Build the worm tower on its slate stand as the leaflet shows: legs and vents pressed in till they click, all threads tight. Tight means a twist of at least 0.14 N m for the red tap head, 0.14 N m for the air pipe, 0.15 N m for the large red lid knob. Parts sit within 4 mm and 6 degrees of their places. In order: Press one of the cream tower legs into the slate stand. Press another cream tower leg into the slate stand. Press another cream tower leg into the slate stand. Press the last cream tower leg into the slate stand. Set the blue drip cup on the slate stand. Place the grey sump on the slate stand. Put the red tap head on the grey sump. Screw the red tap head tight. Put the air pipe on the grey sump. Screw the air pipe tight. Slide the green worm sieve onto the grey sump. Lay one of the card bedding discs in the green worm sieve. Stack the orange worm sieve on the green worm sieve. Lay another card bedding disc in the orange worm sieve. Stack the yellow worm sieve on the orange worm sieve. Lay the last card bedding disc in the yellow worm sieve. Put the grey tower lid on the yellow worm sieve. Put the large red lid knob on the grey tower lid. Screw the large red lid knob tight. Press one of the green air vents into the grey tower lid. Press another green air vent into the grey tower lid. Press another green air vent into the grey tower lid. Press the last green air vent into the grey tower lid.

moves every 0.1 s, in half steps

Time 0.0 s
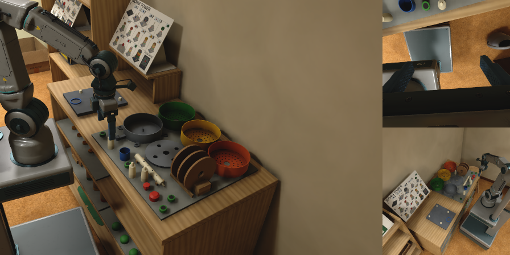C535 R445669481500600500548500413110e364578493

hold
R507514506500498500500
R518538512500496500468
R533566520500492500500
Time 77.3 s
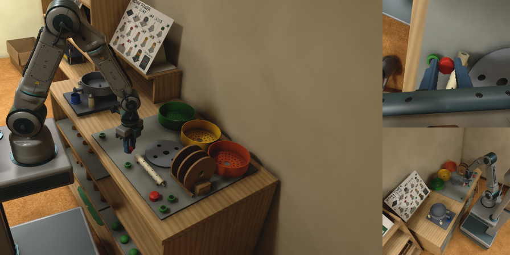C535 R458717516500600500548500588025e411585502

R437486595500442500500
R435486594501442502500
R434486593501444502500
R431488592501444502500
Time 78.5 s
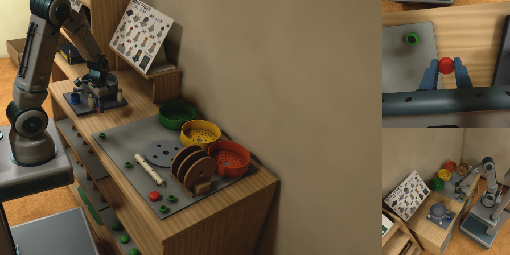C535 R417709572501600499436501577025e398583518

R423486584501444502500
R423486582501444502500
R423486582501444502500
R421486583503444501500
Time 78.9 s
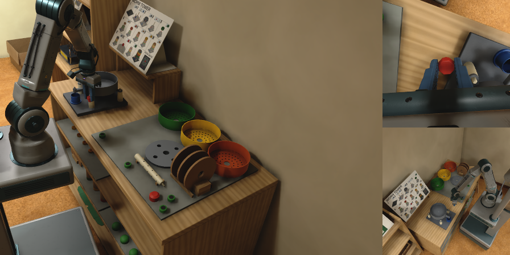C535 R401706589500600499411500546025e399586526

R418488582502446499500
R418488578500446500500
R419488575500448500500
R433488562501456502500
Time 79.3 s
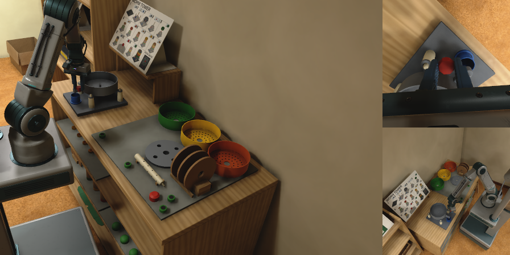C535 R385703605500600500400500510025e399591537

R448492547501466502500
R472496526500480500500
hold
hold
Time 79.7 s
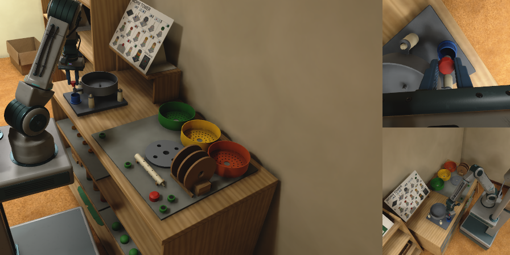C535 R378702612500600500400500493025e399594542

R502498499
hold
R499500503
R498502505
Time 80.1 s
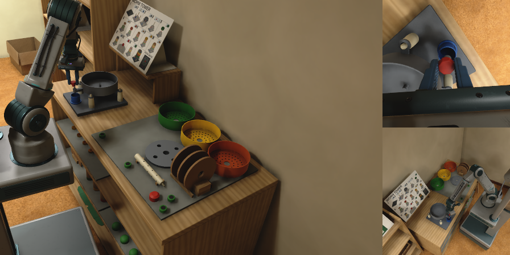C535 R378702612500600500400500494025e399594542

R500502509
R500502511
R500502509
R500504509501500502500
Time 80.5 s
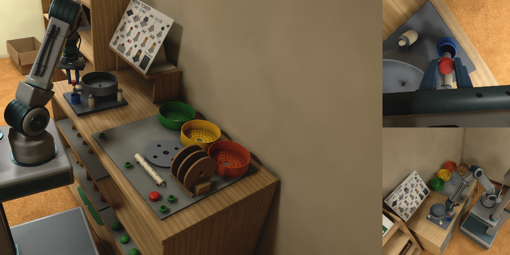C535 R378703614500600500400500494025e399595544

R500504509
R501506508
R500508504
R499510503
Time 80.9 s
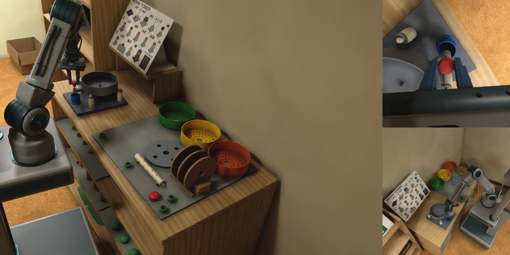C535 R378704615499600500400499494025e400596546

R500510500
R500510500
R500510500
R500510500
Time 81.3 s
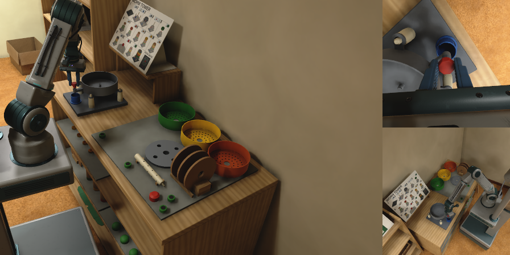C535 R378706615499600500400499494025e400597547

R500510500
R500500500
hold
hold
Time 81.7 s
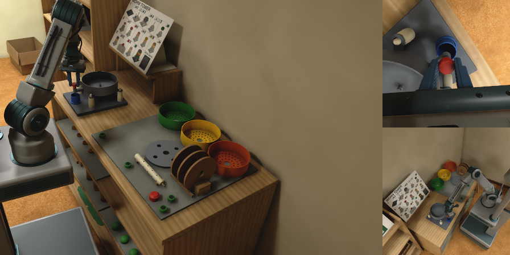C535 R378707615499600500400499494025e400597547

hold
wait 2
R500500500502506499500
R500500500502536499500
R500500500500570500500
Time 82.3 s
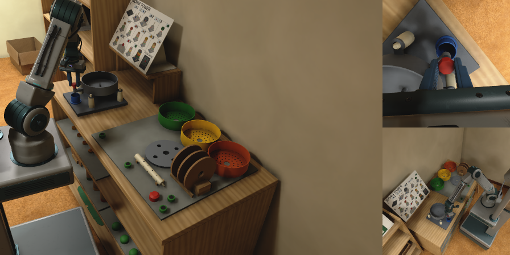C535 R378707615499600501400499503025e399597547

R500500500500598500500
R500500500499612498500
R500500500499616498500
R502500499499618498500
